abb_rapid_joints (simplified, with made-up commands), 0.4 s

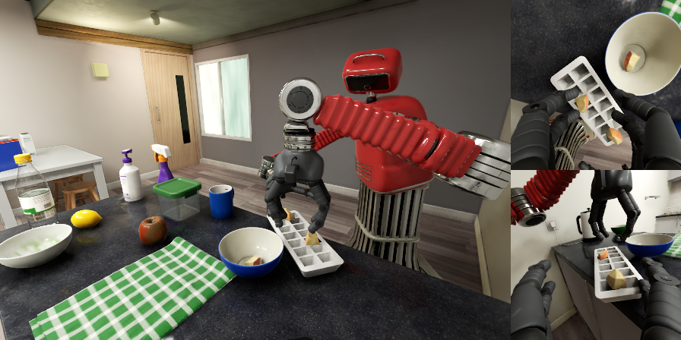R joints 83 -21 -75 54 133 -41 21, 446 435 62, -34 94 -10, 94 33 -13, 126, tips 18 -74 147, 18 74 147, -18 74 147, -18 -74 147. L joints 92 87 -53 95 -90 111 -8, 452 590 90, 1 1 -100, 96 -26 0, 50, tips 19 33 147, 18 -33 147, -18 -33 147, -18 33 147. Torso joints 170. Camera 487 1031 335, 10 -95 -30, -99 -10 -3
T_ROB_R: MoveAbsJ [83.5,-21.4,-74.8,53.8,132.8,-40.6,21.5], v10, fine, tool0;
T_ROB_R: g_MoveTo 126.1;
T_ROB_R: Set_thumb [18.4,-73.9,146.6];
T_ROB_R: Set_index [18.4,73.7,146.7];
T_ROB_R: Set_middle [-18.4,74.2,146.5];
T_ROB_R: Set_ring [-18.4,-73.7,146.7];
T_ROB_L: MoveAbsJ [92.4,87.4,-53.1,94.7,-89.8,110.9,-8.2], v10, fine, tool0;
T_ROB_L: g_MoveTo 49.6;
T_ROB_L: Set_thumb [18.6,32.7,147.1];
T_ROB_L: Set_index [18.4,-32.8,146.8];
T_ROB_L: Set_middle [-18.4,-32.6,146.8];
T_ROB_L: Set_ring [-18.4,32.8,146.6];
Set_torso [170.4];

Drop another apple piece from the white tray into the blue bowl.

T_ROB_R: MoveAbsJ [83.5,-21.4,-74.8,53.5,132.8,-40.7,21.9], v10, fine, tool0;
T_ROB_R: Set_thumb [18.4,-73.8,146.7];
T_ROB_R: Set_index [18.4,73.6,146.7];
T_ROB_R: Set_middle [-18.4,74.7,146.0];
T_ROB_R: Set_ring [-18.4,-73.6,146.7];
T_ROB_L: MoveAbsJ [90.6,93.8,-53.5,103.3,-84.7,108.2,-6.0], v150, fine, tool0;
T_ROB_L: g_MoveTo 50.1;
T_ROB_L: Set_thumb [18.7,32.7,147.1];
T_ROB_L: Set_index [18.4,-33.2,146.9];
T_ROB_L: Set_middle [-18.4,-32.8,146.6];
T_ROB_L: Set_ring [-18.4,33.1,146.4];
